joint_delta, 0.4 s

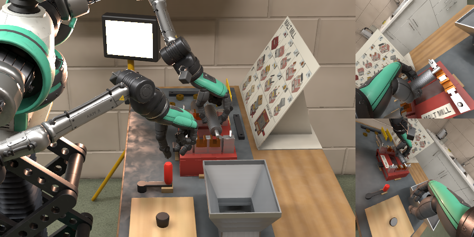R joints -26 82 43 132 89 -63 3, 415 -270 202, 0 0 -100, 82 57 0, 18, tips 15 31 124, 23 63 125, 6 64 125, -10 40 66, -21 39 60. L joints 115 22 -113 104 62 -69 93, 529 -1 132, -1 2 -100, -100 -2 1, 26, tips 16 -25 124, 22 -67 125, 6 -67 125, -10 -43 56, -22 -42 51. Torso joints 214. Base. Camera 385 -1299 858, 3 87 -49, 100 -4 0

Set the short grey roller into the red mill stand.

R500498501501499499500501t500501500r500500500l499500500 L498499500502498499503485t504468488i498518494m500513495r500500500l500500500
